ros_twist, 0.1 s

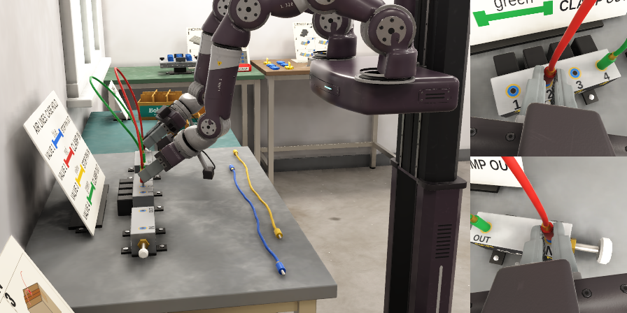R 588 -299 83, 77 26 -59, 32 -95 0, 13. L 591 22 85, 72 -35 -60, -44 -90 -1, 13. Base. Camera 581 1440 532, -14 -95 -28, -99 15 -1

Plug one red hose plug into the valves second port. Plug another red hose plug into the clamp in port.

right_twist: {linear: {x: 0.000, y: 0.000, z: 0.000}, angular: {x: 0.00, y: 0.00, z: 0.00}}
right_gripper: {position: 0.000}
left_twist: {linear: {x: 0.003, y: -0.001, z: -0.002}, angular: {x: -0.03, y: 0.01, z: 0.00}}
left_gripper: {position: 0.000}
cmd_vel: {linear: {x: 0.000, y: 0.000}, angular: {z: 0.00}}
